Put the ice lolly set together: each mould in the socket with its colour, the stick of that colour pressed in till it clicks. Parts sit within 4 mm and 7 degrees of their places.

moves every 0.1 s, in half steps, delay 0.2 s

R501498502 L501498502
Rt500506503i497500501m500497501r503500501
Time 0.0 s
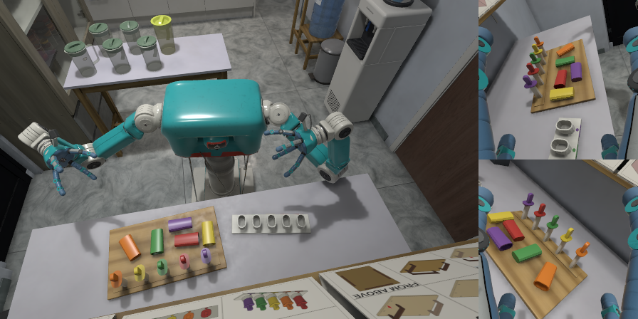C555 R378671353578516440439537430126t500427623i572500623m500572623r428500623e341730413 L536663367409523465459462583126t500573623i573500623m500427623r427500623e601721390

Rt500526508i483500506m500483506r517500506
Rt500554507i465500509m500465509r535500509
Rt500573494i455500506m500455506r545500506
Rt500570480i459500502m500459502r541500502
hold
Ri494500500m500494500r506500500
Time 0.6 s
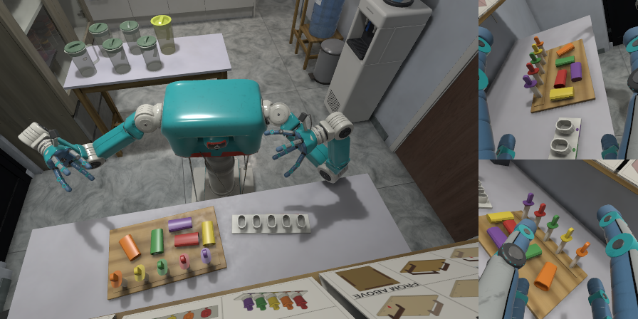C555 R378671353578516440439537430033t500491629i537500632m500537632r463500632e341730413 L536664367409523465459462583126t500573623i573500623m500427623r427500623e601721390

Rt500504497i497500499m500496499r503500499
Rt500499500i494500493m500491493r506500493
Rt500492504i493500477m500490477r507500477
Rt500485507i498500465m500494464r502500465
Rt500485508i505500470m500499465r495500470
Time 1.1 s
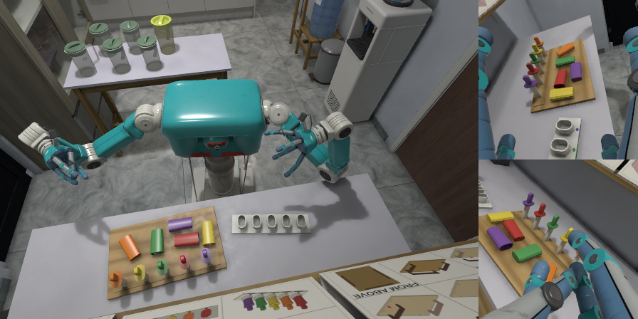C555 R378671353578516440439537430000t500517615i513500623m500520626r487500623e341730413 L536664367409523465459462583126t500573623i573500623m500427623r427500623e601721390

Rt500487507i508500481m500496476r492500481
Rt500494502i503500492m500502489r497500492
Rt500496501i503500497m500502496r497500497
hold
Li502500499r498500499
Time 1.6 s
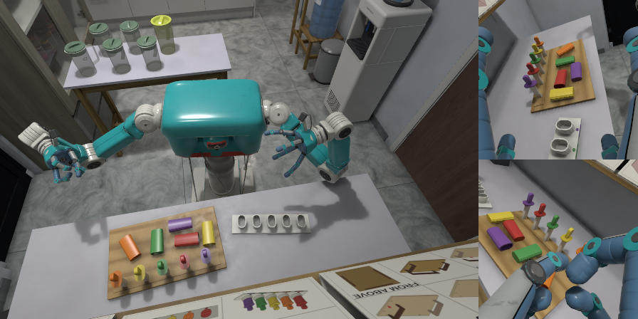C555 R378671353578516440439537430003t500502622i518500592m500519593r482500592e341730413 L536664367409523465459462583126t500573623i573500623m500427623r427500623e601721390

Li508500496r492500496
Li514500492r486500492
Li519500488r481500488
Li514500491r486500491
Li511500492r489500492
